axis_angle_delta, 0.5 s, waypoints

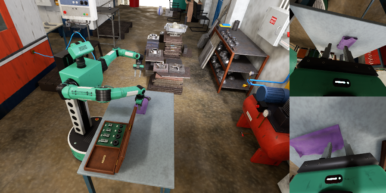R 593 69 857, 0 7 -100, 10 -99 -7, 40. L 402 423 952, 15 -57 -81, 97 26 -1, 41. Base. Camera 1045 -1007 1899, -28 74 -62, 92 38 4

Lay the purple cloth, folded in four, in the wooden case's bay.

right position: 1.1 0.1 -1.7; rotation: -0.37 -0.09 0.92 10.7
left position: 0.0 0.0 0.0
base: 0.0 0.0 0.0
